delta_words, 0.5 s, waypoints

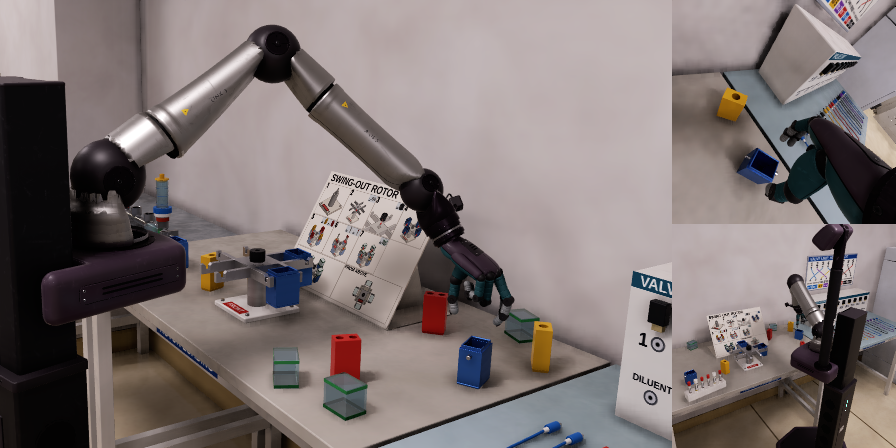R 264 457 1293, 0 100 1, 87 1 -50, 67, tips 15 6 125, 24 87 126, 6 88 125, -10 40 66, -21 39 60. Base. Camera 589, 1 23 97, 100 -3 0

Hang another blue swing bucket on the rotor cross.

R right 3 down 15 near 2 tipaway 0 close 1t500500500i500500500m500500500r500500499l500500500 B500500500
